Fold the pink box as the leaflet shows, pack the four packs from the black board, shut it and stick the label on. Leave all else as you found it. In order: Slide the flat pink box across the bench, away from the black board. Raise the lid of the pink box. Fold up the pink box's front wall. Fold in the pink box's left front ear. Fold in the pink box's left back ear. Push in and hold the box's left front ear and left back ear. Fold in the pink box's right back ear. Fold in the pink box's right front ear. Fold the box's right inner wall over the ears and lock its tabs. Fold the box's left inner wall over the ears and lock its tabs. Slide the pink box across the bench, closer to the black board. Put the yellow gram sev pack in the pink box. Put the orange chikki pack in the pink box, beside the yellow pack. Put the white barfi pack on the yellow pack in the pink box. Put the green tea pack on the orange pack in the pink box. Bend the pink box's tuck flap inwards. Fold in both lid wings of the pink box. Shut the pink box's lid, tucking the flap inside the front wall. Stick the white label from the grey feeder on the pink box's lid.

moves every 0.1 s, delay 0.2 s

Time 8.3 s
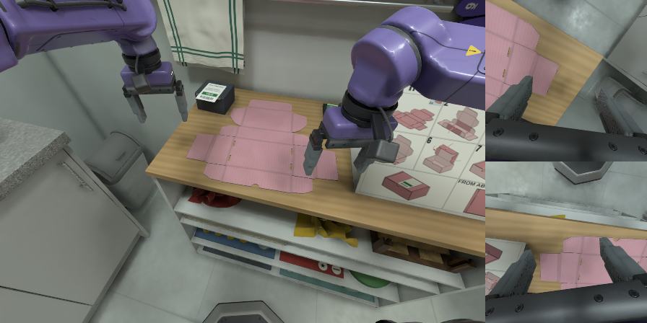C550 R542578312500600500400500494094e609525262 L446579352500600500400500493094e435511270

hold
R500498500 L500498500
R500492500e500492500 L500492500e500492500
R500483500e500483500 L500483500e500483500
R500473500e500474500 L500472500e500474500
R500465499e499469499 L500465499e500470499
R500465499e499469499 L500465499e500470499
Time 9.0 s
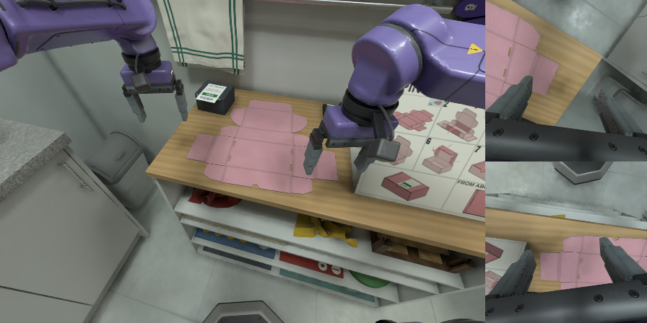C550 R542578312500600500400500494094e609525262 L446579352500600500400500494094e435511270

R500468500e499470499 L500468500e500471500
R500471500e500471500 L500471500e500472500
R500472500e500472500 L500472501e500472500
R500472500e500472500 L500473500e500472500
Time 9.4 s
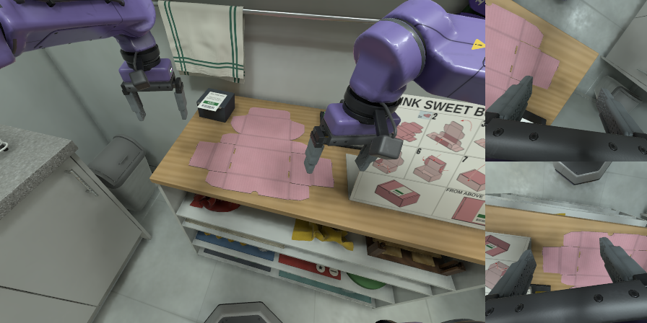C550 R542577312500600500400500494094e609524261 L446577352500600500400500494094e435510270

R500475500e501473501 L500475500e500472500
R500482500e501477502 L500482499e500475501
hold
hold
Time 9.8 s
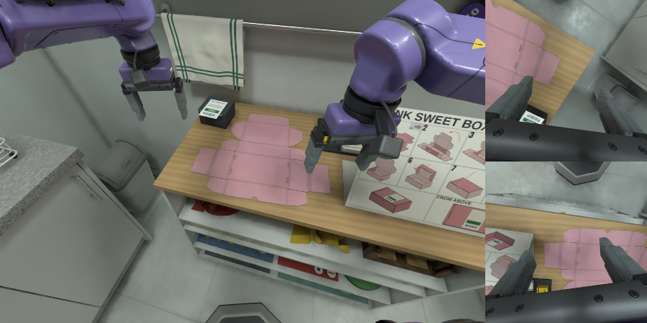C550 R542577312500600500400500494094e609525261 L446577352500600500400500493094e435511270

R500499500
hold
L500499500
hold
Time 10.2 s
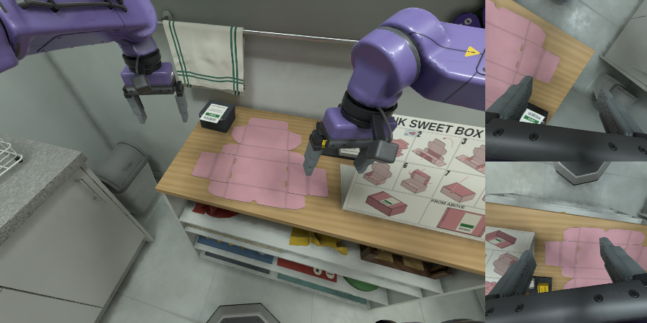C550 R542579312500600500400500494094e609526262 L446579352500600500400500493094e435511270

hold
B500500497
B500500490
B500500481
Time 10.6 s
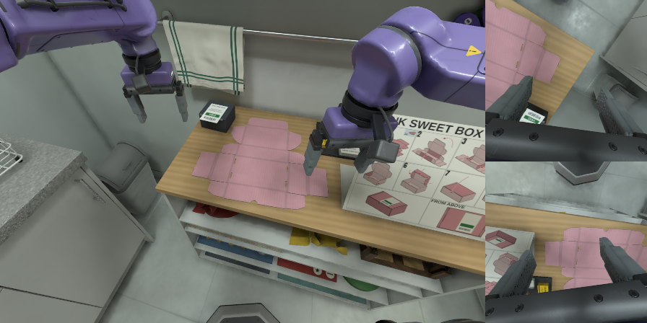C550 R542578312500600500400500494094e609526262 L446579352500600500400500493094e435511270

B500500472
L502499500 B500500465
B500500457
B500500450
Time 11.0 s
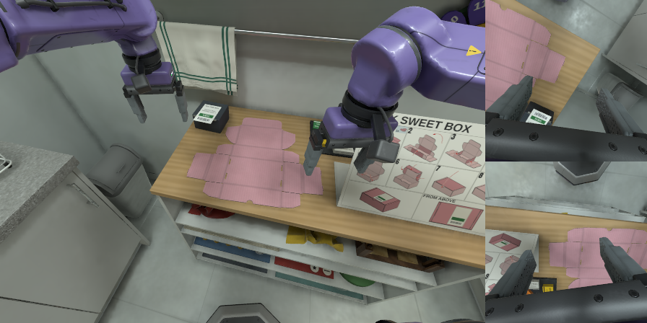C550 R542578312500600500400500494094e609525262 L446579352500600500400500493094e435511270

R501500499 B500500443
L501500500 B500500437
B500500431
B500500425
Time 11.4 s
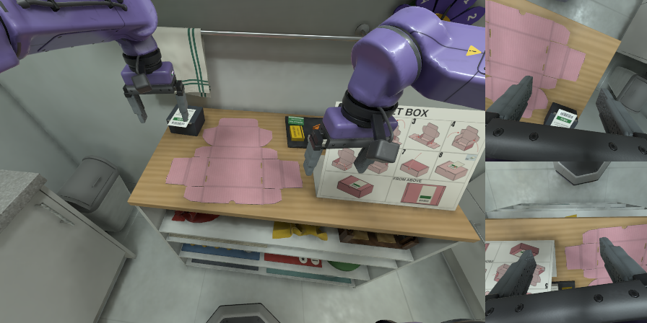C550 R542578312500600500400500494094e610525259 L447579352500600500400500494094e437511271

L501499500 B500500421
B500500417
B500500414
B500500411
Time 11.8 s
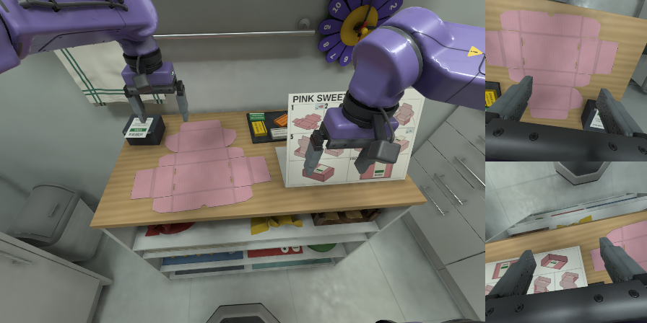C550 R542578312500600500400500494094e610526258 L447579352500600500400500494094e437511272

B500500410
B500500409
B500500408
B500500408
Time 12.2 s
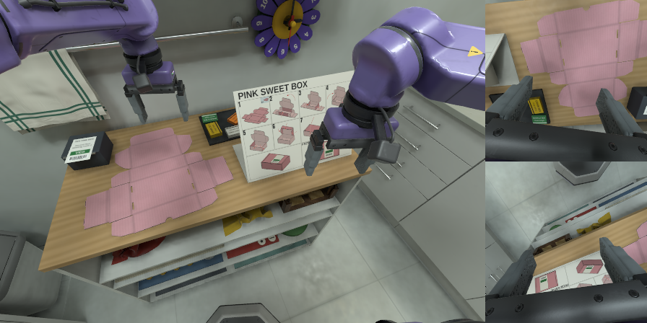C550 R542578312500600500400500494094e609526261 L447579352500600500400500494094e435511270

B500500410
B500500413
B500500416
B500500419
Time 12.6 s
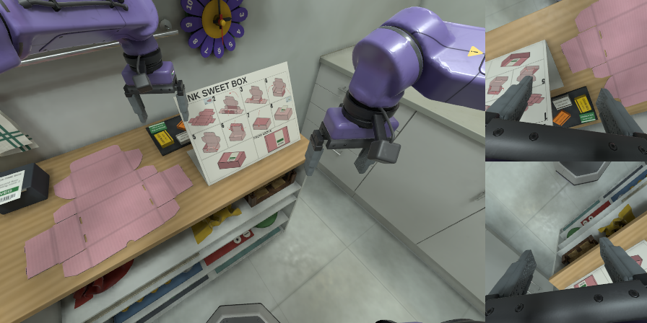C550 R542578312500600500400500494094e609526261 L447579352500600500400500494094e435511270

B500500423
B500500428
B500500434
B500500441
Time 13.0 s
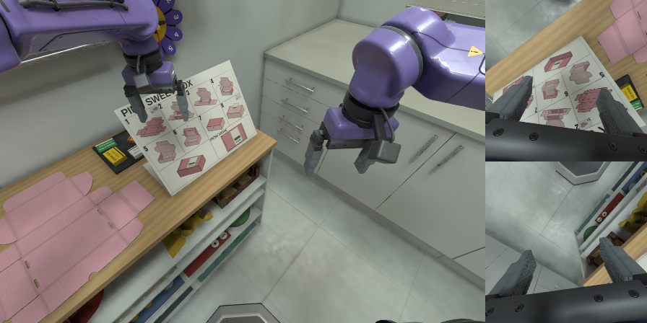C550 R542578312500600500400500494094e610526259 L447579352500600500400500494094e437511272

B500500448
B500500455
L499500499 B500500462
B500500470
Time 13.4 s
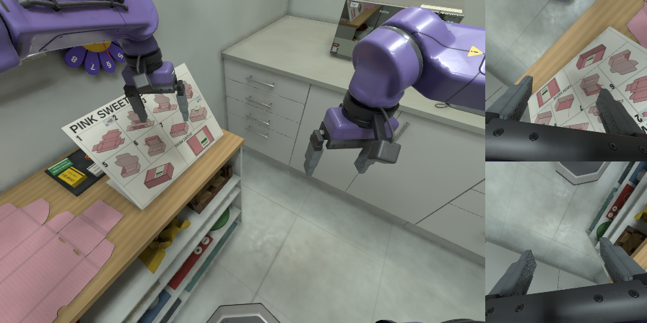C550 R542578312500600500400500494094e610526260 L447579352500600500400500493094e436511271

R499500500 L498500499 B500500478
B500500486
R498500501 B499500494
L498500500 B491500499
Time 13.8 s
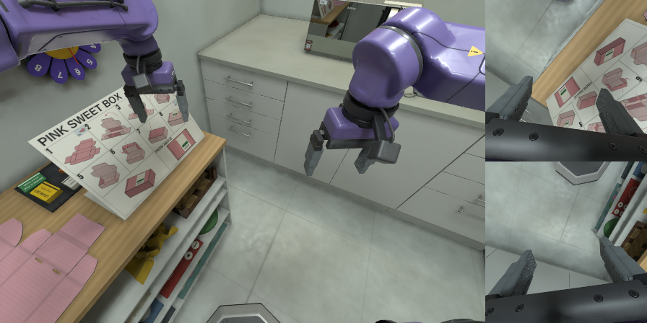C550 R542578312500600500400500494094e609526262 L447579352500600500400500494094e435511270

B477500501
B461500500
B448500500
L501496493 B439500499
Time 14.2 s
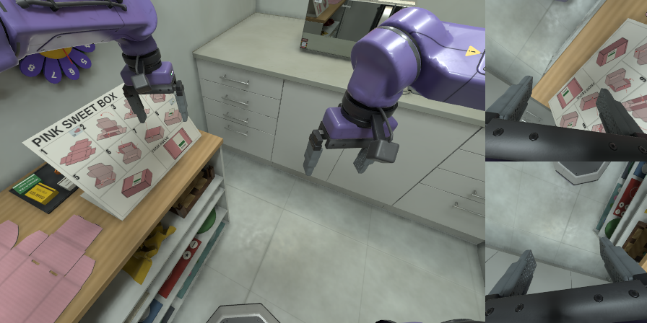C550 R542579312500600499400500494094e609525259 L446580352500600500400500493094e435511267

B436500499
B438500499
B444500500
B454500500
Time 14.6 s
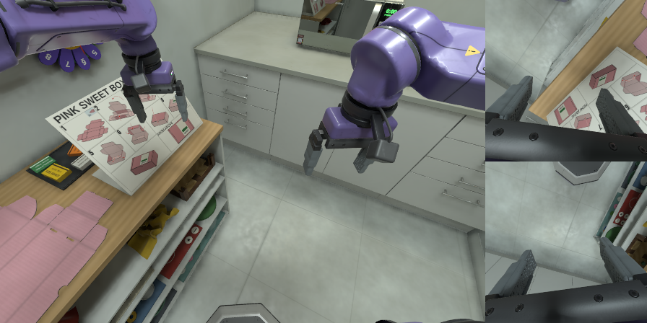C550 R541578312500600500400500494094e609526263 L446579352500600500400500493094e435511271

B469500500
B485500500
B497500504
B501500512
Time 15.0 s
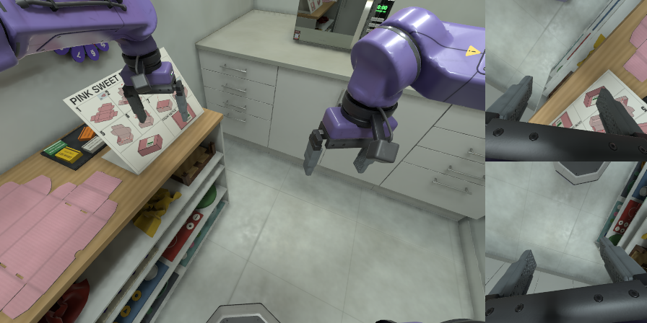C550 R541578312500600501400500494094e609526263 L446579353500600501400500493094e435511271

B501500523
B500500534
R498498496 L498498496 B500500544
L498499497 B500500553
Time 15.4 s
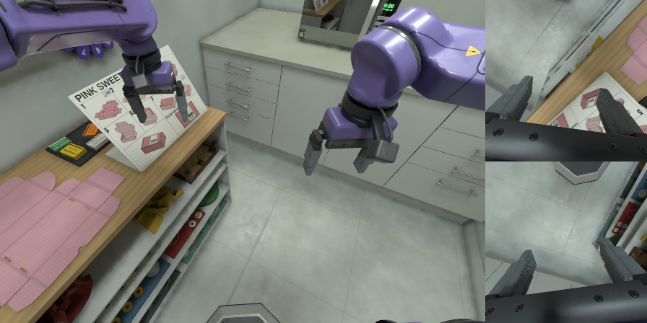C550 R541579312500600500400500494094e609525261 L446580352500600500400500493094e435511269

B500500561
R499500502 L498501501 B500500568
B500500574
B500500580
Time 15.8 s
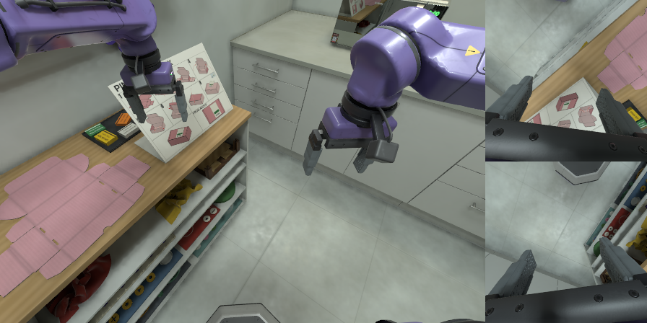C550 R541578312500600500400500494094e609525262 L446579352500600500400500493094e435511270

B500500584
R499500500 B500500587
B500500588
L500500500 B500500589
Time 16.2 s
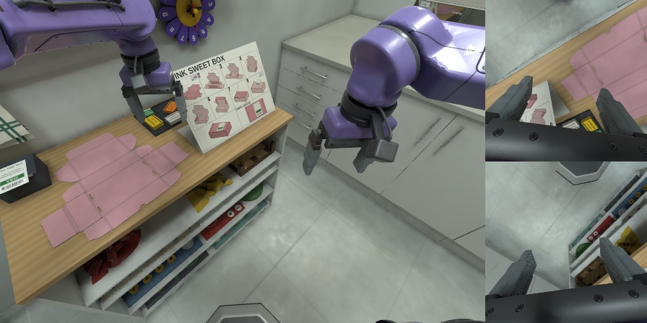C550 R541578312500600500400500494094e609525262 L446579352500600500400500493094e435511270

B500500589
B500500587
B500500583
B500500578
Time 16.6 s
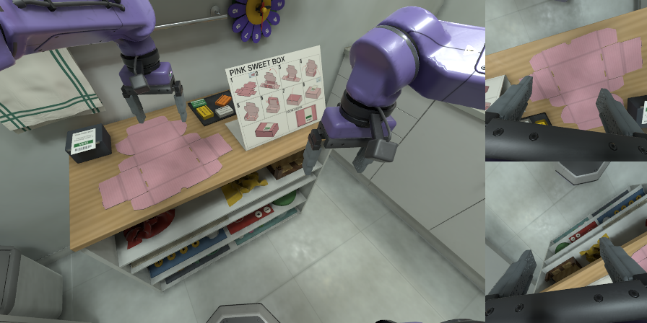C550 R541579312500600500400500494094e607525265 L446579352500600500400500493094e433511267

B500500573
B500500566
B500500558
L501500500 B500500549
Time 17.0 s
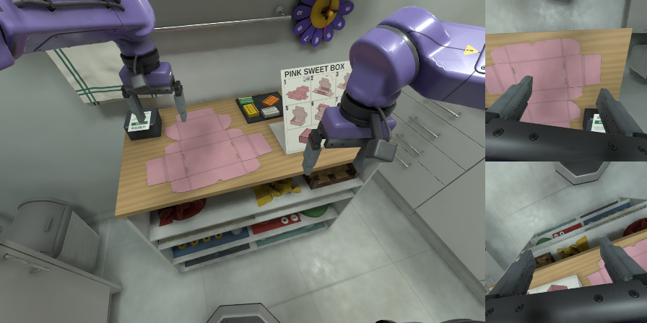C550 R541578312500600500400500494094e607525265 L446579352500600500400500493094e434511268

R501500499 B500500540
B500500531
R502500499 L502499500 B500500520
B500500510
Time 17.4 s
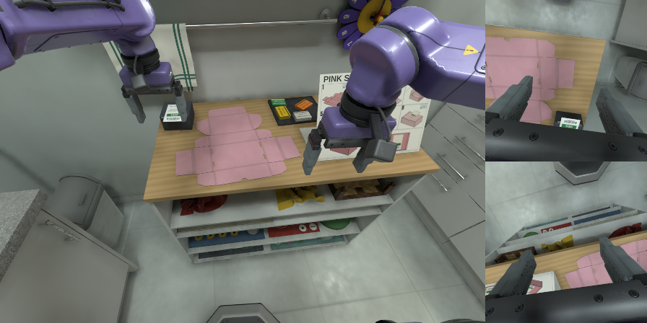C550 R541578312500600500400500494094e609525262 L446579352500600500400500493094e435511270

L502499500
hold
hold
hold
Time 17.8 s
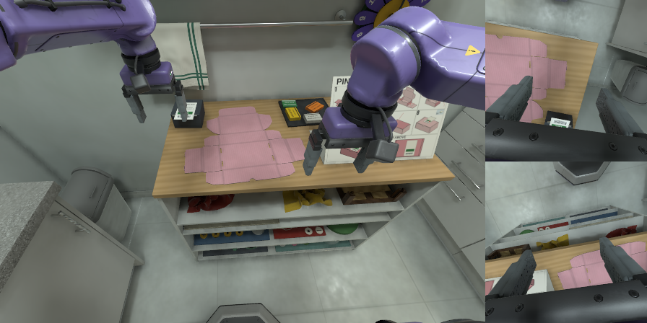C550 R541578312500600500400500494094e609525262 L446579352500600500400500494094e435511270

hold
L500501500
L502505500499501501500
L505514499498503502500e497505507
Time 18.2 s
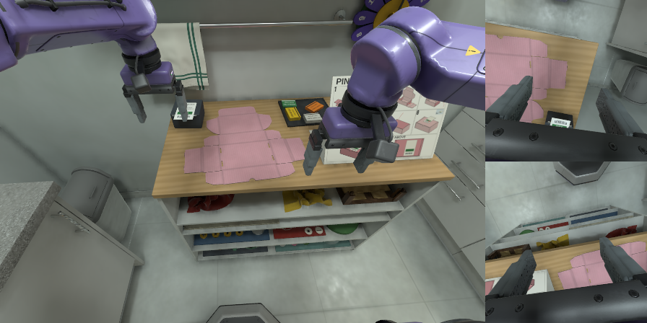C550 R541578312500600500400500494094e609525262 L446579352500600500400500494094e435511270

L510526499496506503500e493510514
L515538498494509504500e488517522
L520550498493513505500e486524529
L526557498493516505500e483531534
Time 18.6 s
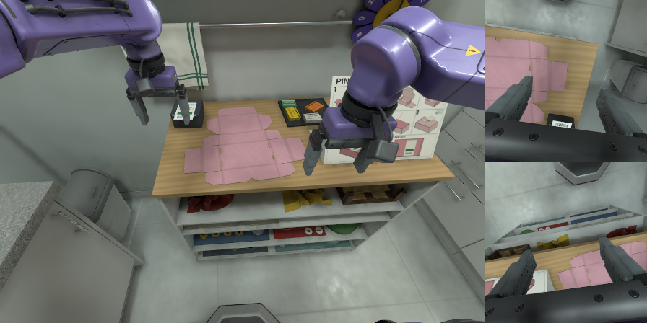C550 R541578312500600500400500494094e609525262 L447582352498600498400498496094e435512272

L531562500495518505500e481539537
L536562502498518503500e478546538
L539559506502518500500e476552537
L540552511507516497500e473557533
